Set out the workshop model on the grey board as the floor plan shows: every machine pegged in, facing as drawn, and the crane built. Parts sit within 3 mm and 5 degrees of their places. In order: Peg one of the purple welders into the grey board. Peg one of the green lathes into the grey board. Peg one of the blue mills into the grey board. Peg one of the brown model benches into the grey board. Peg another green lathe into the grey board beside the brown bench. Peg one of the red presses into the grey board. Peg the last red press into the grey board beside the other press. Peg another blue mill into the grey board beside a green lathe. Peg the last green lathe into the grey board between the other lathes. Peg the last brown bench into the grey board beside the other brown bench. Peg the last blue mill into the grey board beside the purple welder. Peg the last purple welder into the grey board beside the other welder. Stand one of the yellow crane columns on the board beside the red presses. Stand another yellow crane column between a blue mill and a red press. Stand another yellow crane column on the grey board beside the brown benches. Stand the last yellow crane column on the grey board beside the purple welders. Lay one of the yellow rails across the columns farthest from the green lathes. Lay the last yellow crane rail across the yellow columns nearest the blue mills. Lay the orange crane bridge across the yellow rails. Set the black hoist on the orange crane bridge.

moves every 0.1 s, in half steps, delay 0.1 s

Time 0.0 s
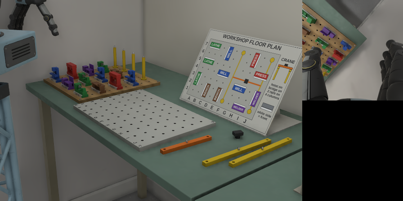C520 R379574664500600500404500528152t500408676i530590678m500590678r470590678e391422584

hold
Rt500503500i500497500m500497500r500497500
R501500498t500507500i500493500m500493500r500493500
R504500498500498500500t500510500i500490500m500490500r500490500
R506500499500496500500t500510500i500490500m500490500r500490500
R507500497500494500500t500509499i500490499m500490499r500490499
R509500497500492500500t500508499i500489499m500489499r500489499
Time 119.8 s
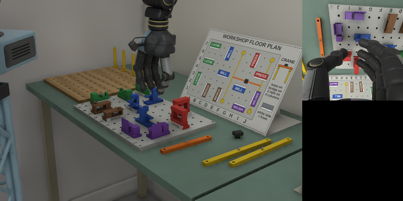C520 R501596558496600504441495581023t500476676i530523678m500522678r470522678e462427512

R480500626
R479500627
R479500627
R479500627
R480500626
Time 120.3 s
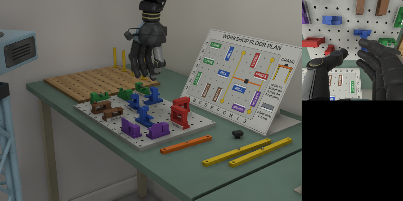C520 R496596592496600503441495581023t500476676i530523678m500522678r470522678e464431534

R479498627
R478498626
R479500627
R480500626
R480500626
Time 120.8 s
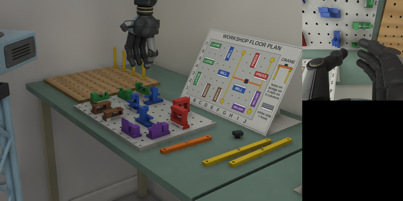C520 R490596627495600503441495581023t500476676i530523678m500522678r470522678e464439556

R479500627
R479500627e496540572
R478500626e496542569
R480500626
R479500627
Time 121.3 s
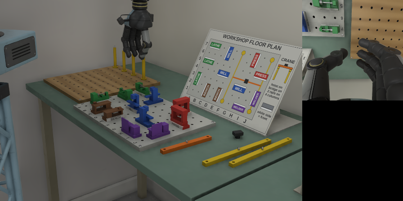C520 R484596662495600503441495581023t500476676i530522678m500522678r470522678e462451576

R479500627
R480500618504498498500
R483500606
R487502587
R490510563
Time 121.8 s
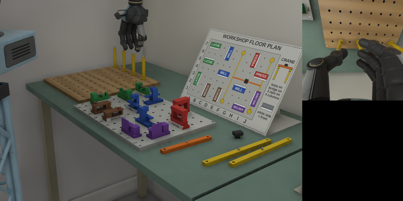C520 R479597693496600504440495580023t500476676i530523678m500522678r470522678e457465595

R494516539
R498518518
R498514506
R500506500
R501500498500500500500
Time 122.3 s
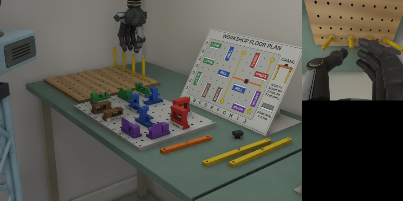C520 R478600698496600504440494580023t500476676i530523678m500522678r470522678e456470599

hold
hold
R498504499
R500510500
R500520500
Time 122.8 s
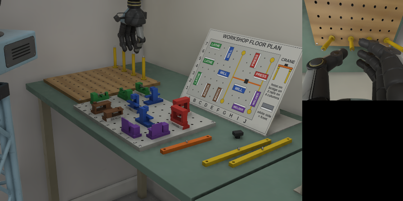C520 R478601698496600504440495580023t500476676i530523678m500522678r470522678e456471599

R500530500t500501500i500497500m500498500r500498500
R500534500t500505500i500494500m500495500r500495500
R500532500r500495500
R500524500t500505500i500494499m500495500r500495500
R500514500t500505500i500494499m500495500r500495500
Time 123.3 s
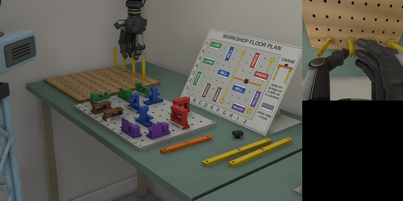C520 R478610698496600504440495580015t500480676i530517678m500518678r470517678e457476601

Rt500505500i500494500m500495500r500495500
R501500498t500499500i500495500m500499500r500495500
Rt500499500i500495500r500495500
Ri500495500m500500499r500495500
Rr500495500
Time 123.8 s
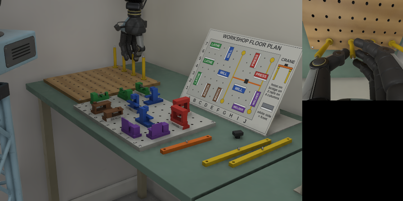C520 R478610698496600504440494580013t500481676i530509678m500516678r470510678e457476601

Rt500504498i500500499m500497499r500500499
Rt500505498i500501499r500500499
R500498500i500500499m500496499
R500494500t500504499m500496499
R500488500
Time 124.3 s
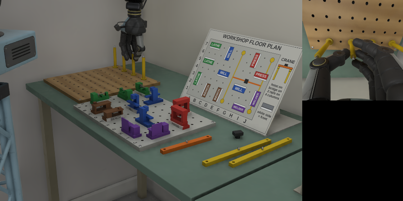C520 R478610698496600504440494580011t500483675i530508677m500516678r470509677e457476601

R500480500
R500460500m500495499
R499438497e498466482
R506416487e498452470
R512404474e497440460
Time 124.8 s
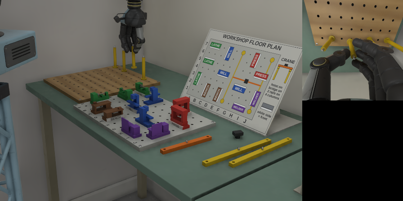C520 R479596697496600504440494580010t500483675i530508677m500516679r470509677e456468597

R521402454e502430446
R532410433e506428435
R542426410e511430424
R548446393e514436416
R554470385e518448417
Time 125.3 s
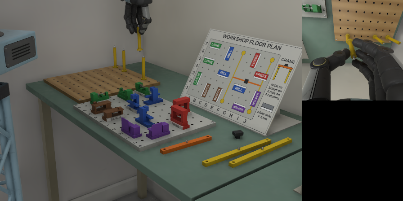C520 R488574677497600505440494580010t500483675i530508677m500516679r470509677e458448578

R555488383e519458419
R555496383e519466424
R553498382e517470425
R553500382
R555500383
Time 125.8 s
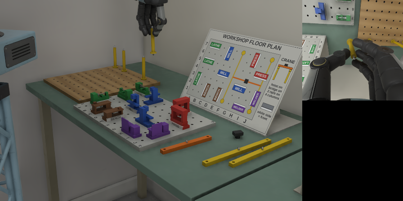C520 R503573645496600505440494580010t500483675i530508677m500516679r470509677e462438556

R555500383
R553500382
R552500383
R554500385
R555502383t500502500m500494498
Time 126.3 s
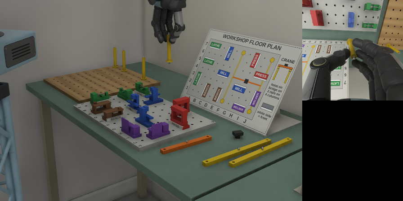C520 R518573613496600505440494580010t500483675i530508677m500516679r470509677e465432537

R555508383
R554522385
R554538385e529518438
R551558388
R548574393
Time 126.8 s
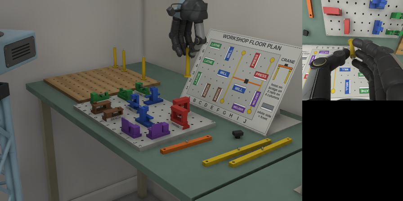C520 R533581581496600505440494580010t500482676i530508677m500516679r470509677e471435519

R541584412
R530586431
R521576454
R512560474
R504540491
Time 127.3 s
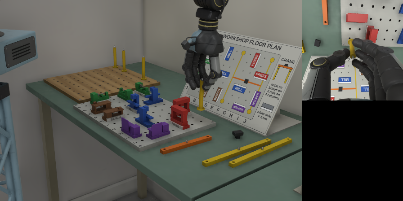C520 R541602564495600504440494580010t500482676i530508677m500516679r470509677e482448513

R500524500
hold
hold
hold
R500500500
hold
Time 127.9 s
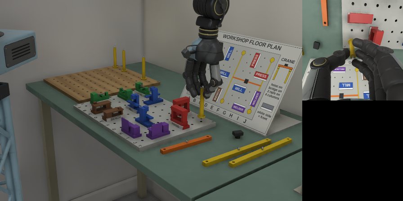C520 R541606564496600504440494580010t500482676i530508677m500516679r470509677e483449514

R500504500
R499510502
R499514502
R499514502
R500512500
R500510500
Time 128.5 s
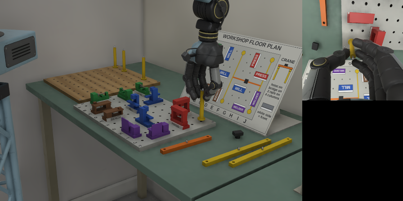C520 R541609564496600504440494580010t500482676i530508677m500516679r470509677e485451514

R500508500
R497506501
hold
R500500500
hold
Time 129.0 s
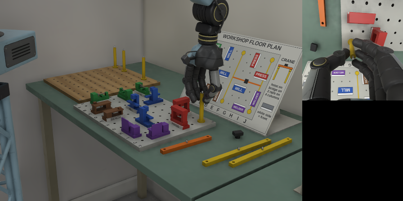C520 R541610564496600504440494580010t500482676i530508677m500515678r470509677e485452515

hold
Rm500496499
R500498500t500501500m500499500
Rt500499500m500501500
Ri500501500r500501500
Rt500499500i500502500m500501500r500502500
Rt500499500m500501500
Rt500497500i500504500m500503500r500504500
Rt500494499i500509500m500506499r500509500
R500496500i500512501r500511501
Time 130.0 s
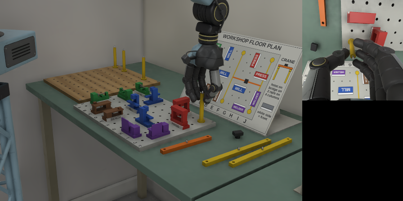C520 R541610564496600504440494580017t500479676i530512677m500519679r470513677e485452515

R500488500m500503500
R498474499t500499500i500506501m500501500
R498456499
R498446503
R495452511
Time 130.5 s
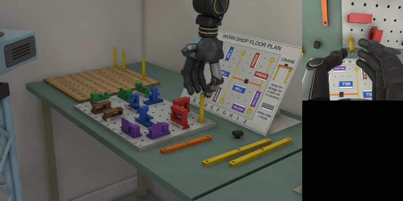C520 R541601564496600504440494580024t500475676i530521678m500522678r470522678e481446513

R490466522499496502500
R483482544499494502500
R471496567500492500500
R460500591500488500500
R455498606500486500500
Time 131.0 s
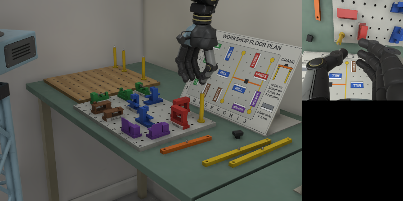C520 R534596579496600504435494576024t500476676i530522678m500522678r470522678e478444521

R452500614500486500500
R450500618500486500500
R449500619500486500500e497512567
R449500619500484500500e495516566
R450500618500484500500e493518569
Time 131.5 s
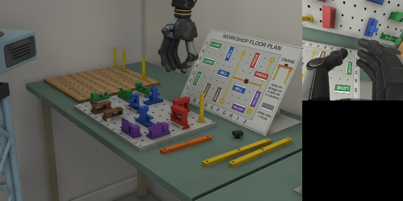C520 R520597611495600503425494566024t500476676i530522678m500522678r470522678e477446540

R450498618500486500500e492518571
R449498619501486498500e492522571
R449500619501484498500e489524572
R450500618502484501500e488528573
R450500618502486501500e485532574
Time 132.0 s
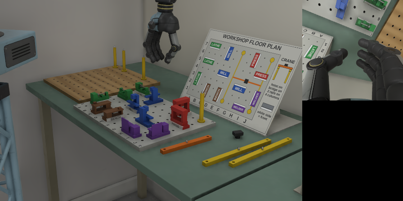C520 R506596643495600502416495555024t500476676i530522678m500522678r470522678e474453560

R451500619501486498500e484536573
R450500618501484498500e484538573
R452500610501486498500
R458502597503488499500
R467508576502490501500
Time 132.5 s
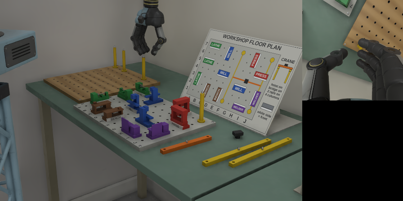C520 R493597674495600501410495543024t500476676i530522678m500522678r470522678e470463580

R477512554500494500500
R488516530501496498500
R494516513
R499508504
hold
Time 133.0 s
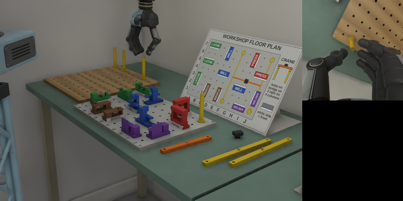C520 R490600682495600501408495540024t500476676i530522678m500522678r470522678e468469586

R500500500
hold
R500502500
R498506499
R497512501
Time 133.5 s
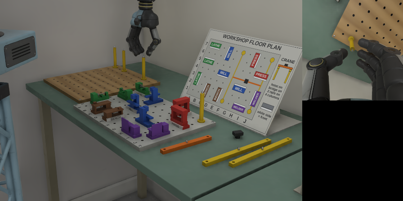C520 R490601682495600501408495540024t500476676i530522678m500522678r470522678e468469586

R499522502
R500532500t500502500i500498500m500498500r500497500
R500536500t500505500i500495500m500495500r500495500
R500530500r500495500
R500520500t500505500i500495500m500495500r500494500
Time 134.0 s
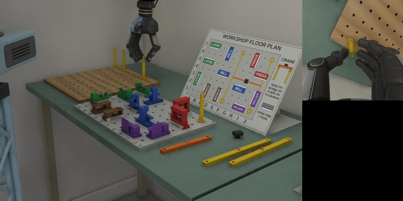C520 R490609682495600501408495540017t500479676i530518678m500519678r470518678e469474589

R500512500t500505500i500495500m500495500r500494500
R500506500t500505500i500495500m500495500r500494500
Rt500499500i500495500m500499500r500494500
Rt500499500i500495500r500494500
Ri500495500m500500499
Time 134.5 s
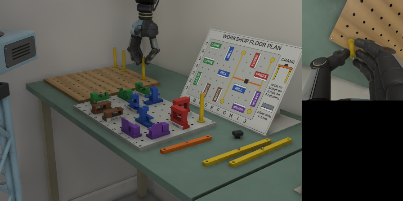C520 R490610682495600501408495540012t500481676i530511678m500516679r470510678e469475589

Rt500502499i500500499m500498499r500499499
Rt500505498i500500499m500497499r500499499
hold
R500496500t500504499
R500492500m500496499
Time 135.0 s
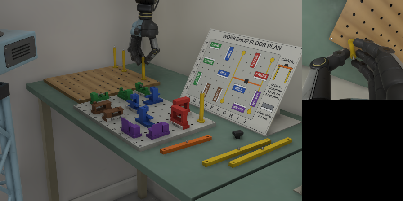C520 R490610682495600501408495540010t500483675i530510677m500516678r470508678e469474589

R499488497
R499480497
R501460498
R503448492
R507454474
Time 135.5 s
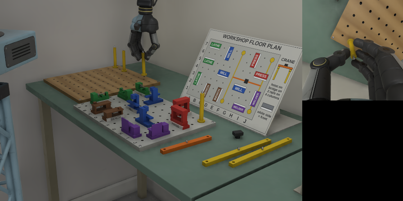C520 R490602681495600502408495540010t500483675i530510677m500516678r470508678e468469586

R514472452
R523486429
R529496407
R533498390
R536498383e525464418
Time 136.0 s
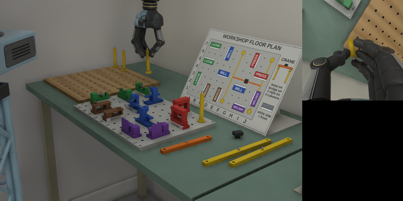C520 R497598660495600502408495540010t500483675i530510677m500516678r470508678e471458572

R538498379
R537500376
R539500378
R536500378
R536500378
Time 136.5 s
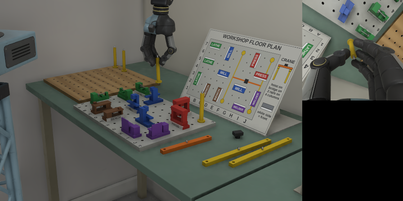C520 R507598627495600502408495540010t500483675i530510677m500516678r470507678e476448549

R537500381
R535504391
R529512407
R521526430
R514532452
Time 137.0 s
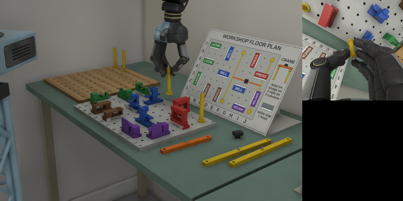C520 R516601600495600502408494540010t500483675i530510677m500516678r470507678e478446532

R506528476
R502520489
hold
hold
hold
